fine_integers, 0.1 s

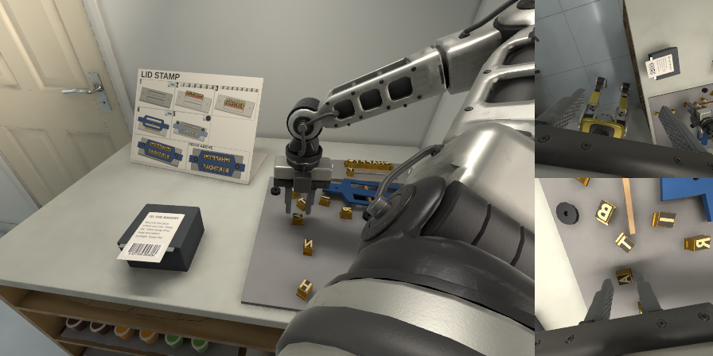R 266 -439 914, 0 0 -100, -86 -51 0, 33. L 402 -42 1276, 0 0 -100, 0 -100 0, 110. Base. Head -55 35. Camera 91 -72 1279, 47 -67 -58, -82 -58 0
26631,-43915,91422,27306,-15458,32,3331,40155,-4166,127576,31408,1,8,11000,0,0,0,-9533,6149

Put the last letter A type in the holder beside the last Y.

26618,-43903,90181,27377,-15331,16,3330,40162,-4173,127571,31409,2,6,11000,6,2,2,-9530,6149
